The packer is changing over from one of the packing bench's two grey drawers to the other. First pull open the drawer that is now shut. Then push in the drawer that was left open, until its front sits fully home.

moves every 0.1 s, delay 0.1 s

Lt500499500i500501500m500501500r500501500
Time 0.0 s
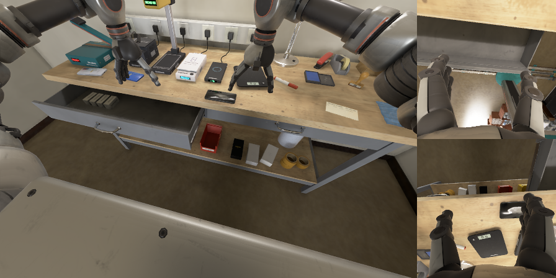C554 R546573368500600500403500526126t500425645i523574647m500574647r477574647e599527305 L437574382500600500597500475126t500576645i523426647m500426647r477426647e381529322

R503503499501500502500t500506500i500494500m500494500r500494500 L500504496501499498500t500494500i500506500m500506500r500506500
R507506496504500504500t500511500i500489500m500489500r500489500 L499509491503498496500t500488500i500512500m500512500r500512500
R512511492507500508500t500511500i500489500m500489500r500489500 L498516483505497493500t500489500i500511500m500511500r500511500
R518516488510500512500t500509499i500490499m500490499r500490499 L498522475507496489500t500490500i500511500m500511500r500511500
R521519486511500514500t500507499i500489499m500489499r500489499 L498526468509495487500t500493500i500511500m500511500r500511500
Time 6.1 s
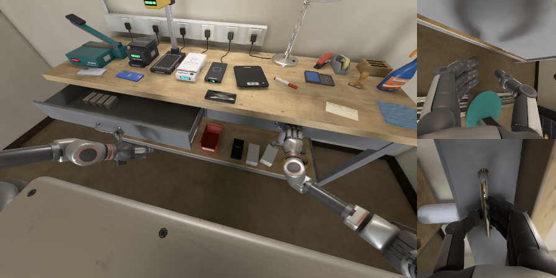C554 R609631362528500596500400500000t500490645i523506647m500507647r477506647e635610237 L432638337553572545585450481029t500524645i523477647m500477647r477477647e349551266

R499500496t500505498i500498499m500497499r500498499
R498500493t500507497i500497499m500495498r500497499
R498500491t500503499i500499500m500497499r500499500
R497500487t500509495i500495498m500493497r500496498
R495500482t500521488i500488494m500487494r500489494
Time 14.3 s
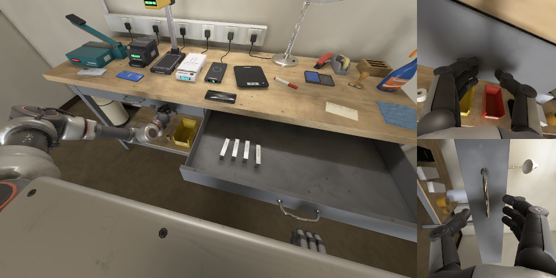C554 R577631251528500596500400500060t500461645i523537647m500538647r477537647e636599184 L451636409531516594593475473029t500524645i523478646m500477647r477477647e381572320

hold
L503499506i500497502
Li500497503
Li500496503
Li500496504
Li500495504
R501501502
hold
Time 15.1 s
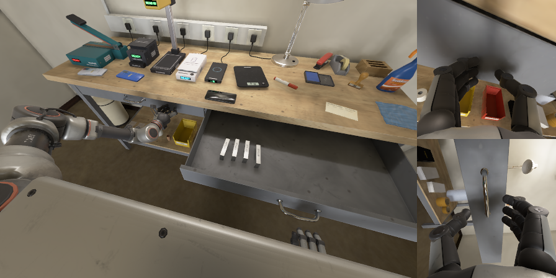C554 R577631251528500596500400500060t500461645i523537647m500538647r477537647e637599184 L451637410530515594593475474030t500524645i523479645m500477647r477477647e381573320

Li500494504
hold
Li500493504
Li500493504
L502499503t500506500i500486504m500494500r500494500
L500499496t500509500i500480503m500491500r500491500e497496499
L496500485i500479502e492494495
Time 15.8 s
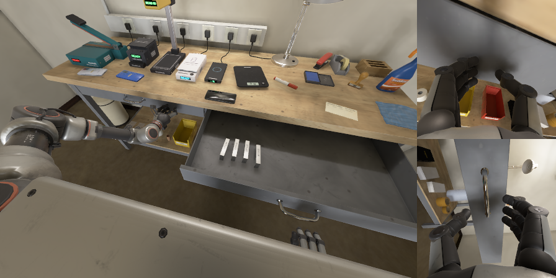C554 R577631252528500596500400500060t500461645i523537647m500538647r477537647e637599184 L451636409530515594593475474034t500527645i523476647m500475647r477475647e381573320

L492500471i500486500
L490499463i500502498
L490500462i500508498
L492500467
L494500476
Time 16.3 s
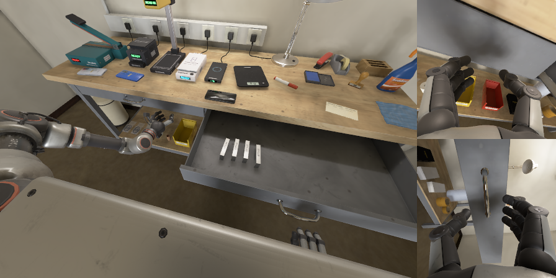C554 R577631251528500596500400500060t500461645i523537647m500538647r477537647e637599184 L446636392531516594593475474047t500533645i523465647m500468647r477468647e373570313

L496501485
L498500494i500501500
hold
hold
hold
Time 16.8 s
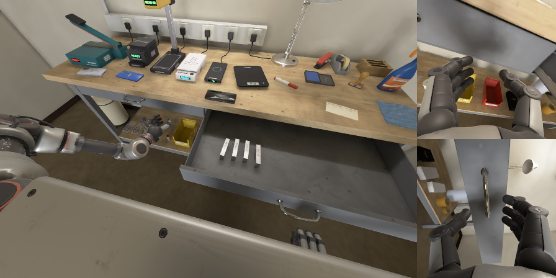C554 R577631251528500596500400500060t500461645i523537647m500538647r477537647e637599184 L445636387531516594593475473047t500533645i523467647m500468647r477468647e370570309

hold
hold
hold
hold
hold
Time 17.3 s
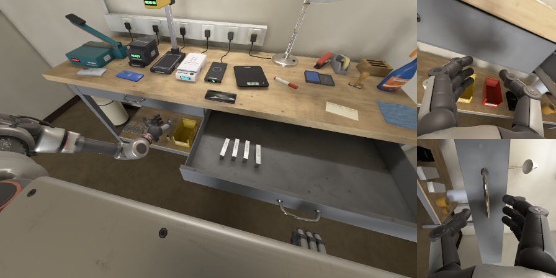C554 R577631251528500596500400500060t500461645i523537647m500538647r477537647e637599184 L445636387531516594593475473047t500533645i523467647m500468647r477468647e370570309

done
